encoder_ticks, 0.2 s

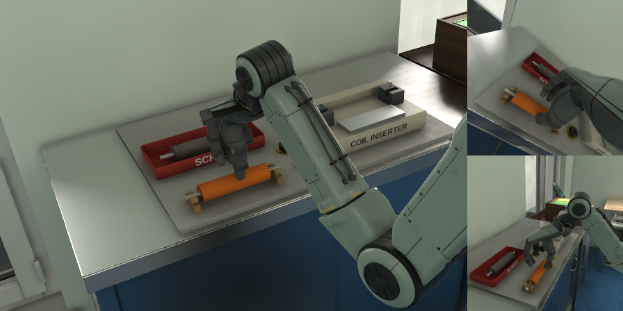R joints -23 18 120 -10 -101 11, 585 199 78, 1 0 -100, 99 12 1, 39, tips 19 27 148, 31 85 150, 8 85 150, -13 49 80. Torso joints 643. Camera -280 421 644, 82 -22 -52, -31 -95 -9
1784,2248,3414,1934,897,2176,39,19,27,148,31,85,150,8,85,150,-13,49,80,643

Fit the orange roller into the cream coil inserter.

1782,2223,3395,1935,939,2185,44,19,25,149,31,87,150,8,88,150,-13,49,80,643
